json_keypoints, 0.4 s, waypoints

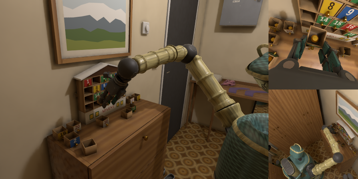R 733 -41 151, 54 -23 -81, -38 -92 1, 49. Camera 368 634 468, 30 -90 -32, -94 -33 3
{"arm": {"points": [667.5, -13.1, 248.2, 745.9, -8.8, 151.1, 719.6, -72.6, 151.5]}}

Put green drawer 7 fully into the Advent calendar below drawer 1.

{"arm": {"points": [694.1, 19.4, 281.5, 776.4, 14.2, 189.7, 752.8, -37.8, 189.3]}}
